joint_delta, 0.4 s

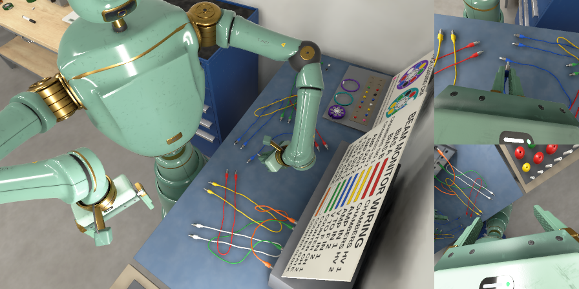R joints 120 48 -100 109 -109 115 -159, 419 -223 406, 0 0 -100, 0 -100 0, 110. L joints 81 40 -118 83 148 -96 75, 334 242 94, -65 -14 -75, -21 98 0, 10. Torso joints 428. Base. Camera 749 -115 993, -52 23 -82, 55 83 -11

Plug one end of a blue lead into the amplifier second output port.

L513435491478486408448490
